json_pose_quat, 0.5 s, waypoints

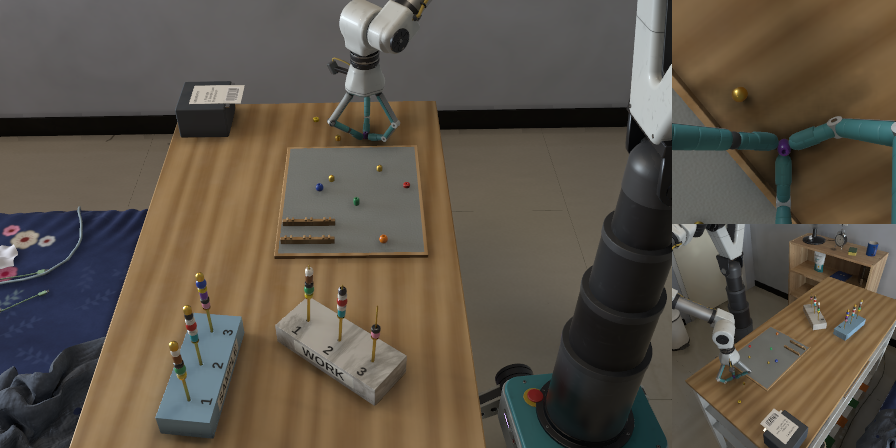R 397 -488 783, 0 0 -100, -94 -34 1, 13, tips 0 -13 168, 11 6 168, -12 6 168. Base. Camera 552 836 1729, -4 -75 -66, -100 9 -4
{"arm": {"position": [0.397, -0.488, 0.783], "rotation": [0.003, 0.819, -0.574, -0.001], "gripper": 0.013, "thumb": [0.000, -0.013, 0.168], "index": [0.011, 0.006, 0.168], "middle": [-0.012, 0.006, 0.168]}, "base": [0.000, 0.000, 0.000]}

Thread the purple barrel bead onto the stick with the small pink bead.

{"arm": {"position": [0.397, -0.489, 0.784], "rotation": [0.003, 0.819, -0.574, 0.001], "gripper": 0.000, "thumb": [0.000, -0.008, 0.166], "index": [0.006, 0.003, 0.166], "middle": [-0.007, 0.004, 0.166]}}
